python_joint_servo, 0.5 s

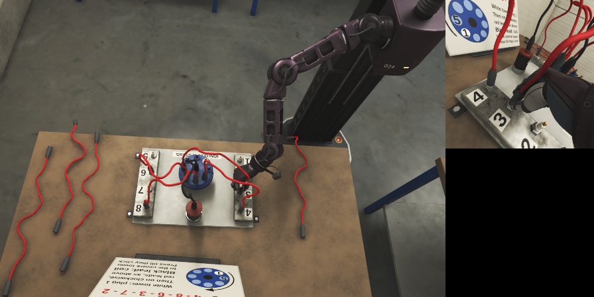R joints 59 65 -93 69 29 -46 124, 520 -533 903, 34 -1 -94, 26 -96 10, 12, tips 9 24 106, 18 50 107, 3 48 107, -8 33 56, -18 33 50. Torso joints 772. Base. Camera 928 -689 2069, -44 7 -90, -2 100 8
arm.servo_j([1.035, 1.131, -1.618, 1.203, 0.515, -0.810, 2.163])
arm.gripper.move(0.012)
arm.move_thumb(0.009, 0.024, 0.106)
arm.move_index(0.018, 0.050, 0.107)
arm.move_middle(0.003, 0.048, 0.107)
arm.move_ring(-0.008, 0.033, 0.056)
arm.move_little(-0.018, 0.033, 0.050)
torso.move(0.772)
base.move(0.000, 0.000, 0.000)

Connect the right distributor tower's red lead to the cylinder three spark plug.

arm.servo_j([1.038, 1.347, -1.580, 1.693, 0.438, -1.072, 2.274])
arm.gripper.move(0.037)
arm.move_thumb(0.011, 0.015, 0.105)
arm.move_index(0.019, 0.065, 0.105)
arm.move_middle(0.003, 0.063, 0.105)
arm.move_ring(-0.008, 0.034, 0.055)
base.move(0.000, 0.000, 0.001)
